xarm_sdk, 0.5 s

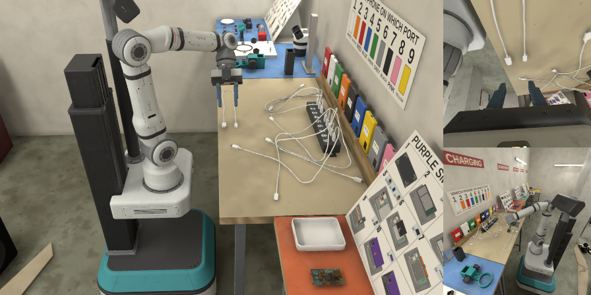R 320 35 89, 1 -68 -73, 100 -5 6, 46. Base. Camera 280 -1175 772, 1 81 -59, 100 -2 -1
arm.set_servo_cartesian([320.0, 35.1, 88.7, 175.6, 42.6, 84.4])
arm.set_gripper_position(354)
base.move(0.0, 0.0, 0.0)

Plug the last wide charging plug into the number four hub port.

arm.set_servo_cartesian([308.2, 29.7, 33.4, 180.1, 46.4, 90.3])
